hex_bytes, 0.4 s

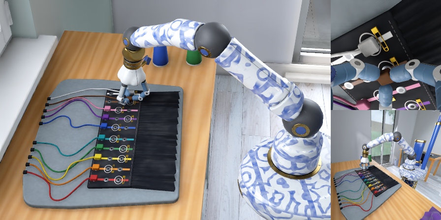R -141 1207 1419, -11 99 1, 45 6 -89, 17, tips 0 -17 132, 12 7 132, -17 9 133. Camera 1245, -1 66 75, 100 2 0

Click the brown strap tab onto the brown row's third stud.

80680E81B800800800FAF800800800800800800800800800
